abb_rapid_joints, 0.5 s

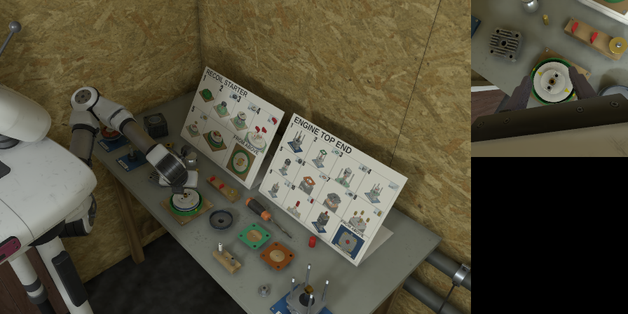R joints -44 112 79 142 93 101 -131, 587 -87 927, 47 29 -83, 53 -85 0, 64. Torso joints 547. Base. Camera -106 -823 1886, 61 46 -64, 60 -80 0
MoveAbsJ [-43.7,112.4,79.2,142.5,93.5,101.2,-130.6], vmax, fine, tool0;
g_MoveTo 64.1;
Set_torso [546.6];
Set_base [0.0,0.0,0.0];

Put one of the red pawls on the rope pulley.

MoveAbsJ [-44.2,113.0,77.2,142.1,91.9,101.8,-129.8], vmax, fine, tool0;
Set_base [-1.6,0.0,0.0];
